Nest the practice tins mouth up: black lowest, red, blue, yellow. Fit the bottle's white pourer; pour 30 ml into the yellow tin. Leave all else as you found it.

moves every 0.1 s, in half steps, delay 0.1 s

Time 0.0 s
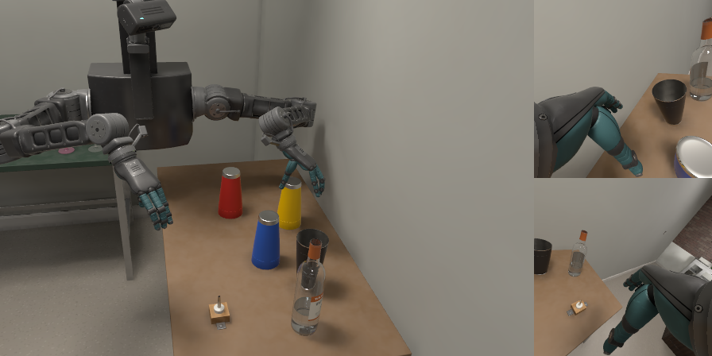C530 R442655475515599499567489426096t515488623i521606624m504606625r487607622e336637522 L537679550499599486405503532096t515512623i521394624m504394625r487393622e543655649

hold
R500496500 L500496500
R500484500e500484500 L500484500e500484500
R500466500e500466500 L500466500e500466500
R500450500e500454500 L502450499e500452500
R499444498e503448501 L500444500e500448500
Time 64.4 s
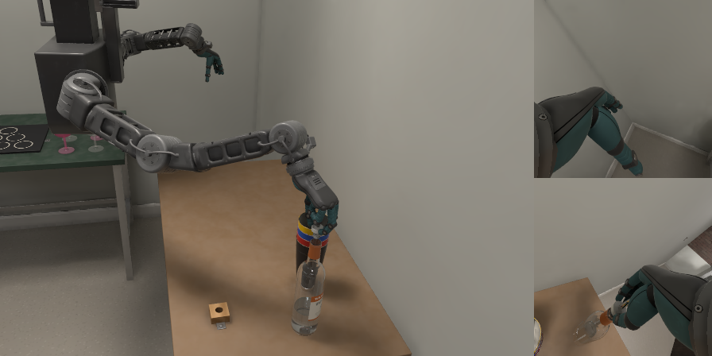C530 R540654467500600500570500428022t515526625i525562626m507563625r490543556e441635512 L451654742514599497456503410096t515512623i521394624m504394625r487393622e354630760

R500526498
R500524500
R500524500
hold
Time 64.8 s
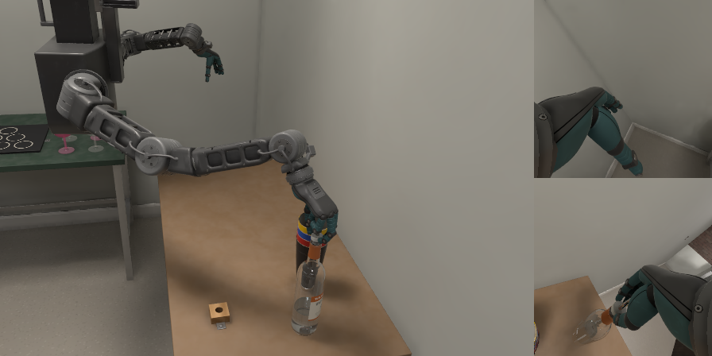C530 R540660466500600500570500428022t514526625i525562626m507563626r490543556e440637511 L451654742514599497456503410096t515512623i521394624m504394625r487393622e354630760

R500506500
Rt503516496m499495498
Rt504517495m499494497
Rt504519495i497489496
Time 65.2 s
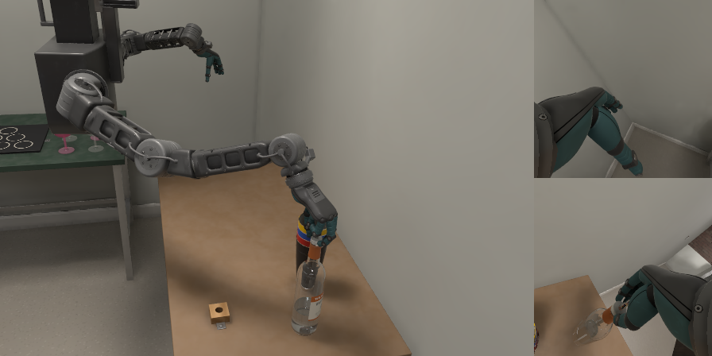C530 R540661466500600500570500428022t514526625i525562626m507563625r490543556e440638511 L451654742514599497456503410096t515512623i521394624m504394625r487393622e354630760

Rt504521494i497488495m500493497
Rt502516496i498491497m500495498
Rt501505499i500497499m500498499
Rt500499500i501501500m500501500
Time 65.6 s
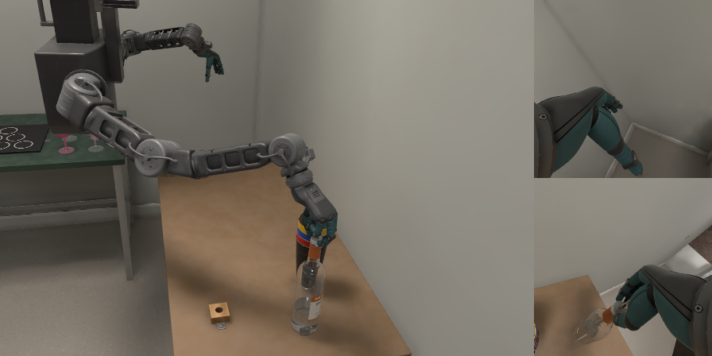C530 R540661466500600500570500428022t515526625i524562626m506562625r490543556e440638511 L451654742514599497456503410096t515512623i521394624m504394625r487393622e354630760

Rt500497500i500503500m500504500
Rt500495500i500505500m500506500
Rt500495499i500511499m500508500r500498504
Rt500498500i499507500r500499505
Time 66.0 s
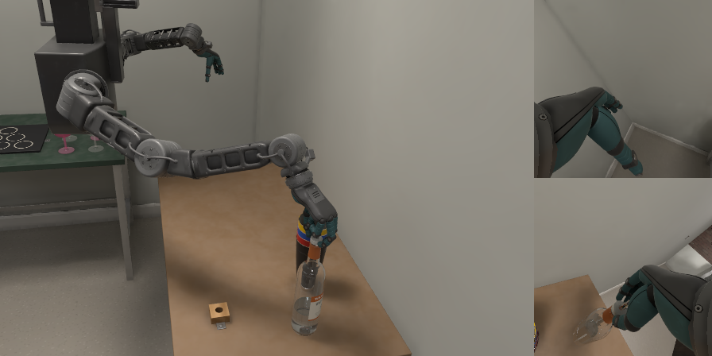C530 R540661466500600500570500428028t515522625i525565626m506566625r490543556e440638511 L451654742514599497456503410096t515512623i521394624m504394625r487393622e354630760

Rt500502500i499503500m500503501r500499506
R500498500r500499506
R500486500
R500476500m500499500r500499503
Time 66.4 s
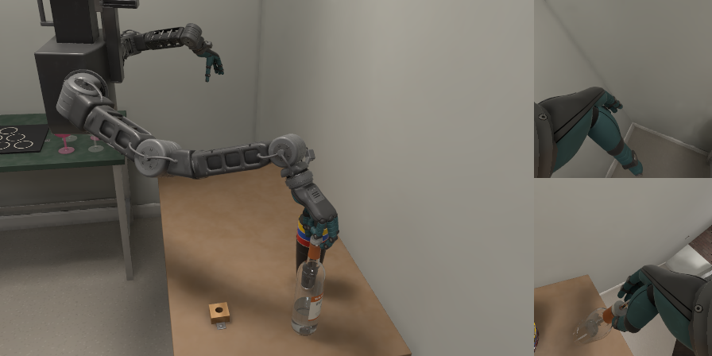C530 R540661466500600500570500428035t515522624i524572626m506571626r490541563e440638511 L451654742514599497456503410096t515512623i521394624m504394625r487393622e354630760

R500480500i500499500
Rr500500501
hold
hold
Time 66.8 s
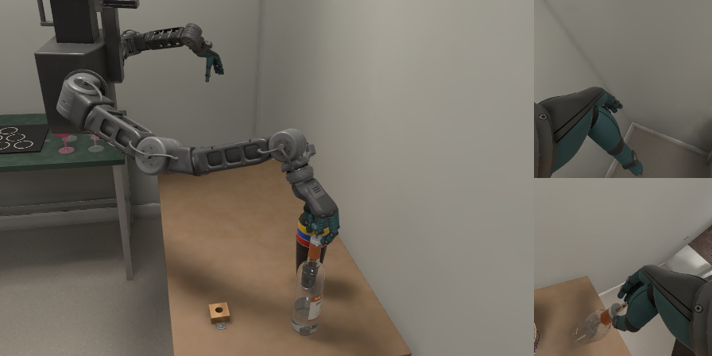C530 R540658466500600500570500428034t515522624i524571626m506571626r490540566e440637511 L451654742514599497456503410096t515512623i521394624m504394625r487393622e354630760

Rt500506500i500493500m500493500
Rt500512500i500487500m500487500
Rt500512500
Rt500505500
Rt500504500
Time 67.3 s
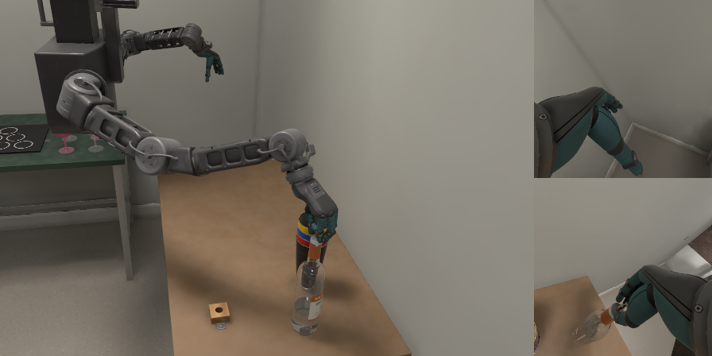C530 R540658466500600500570500428013t515532625i524560626m506560626r490541566e440637511 L451654742514599497456503410096t515512623i521394624m504394625r487393622e354630760

Rt500503499i500497499m500497499
Rt501508497i499495498m500496498r500500498
Rt500502500i500500499m500500499r500500501
Ri500502501m500502501r500500501
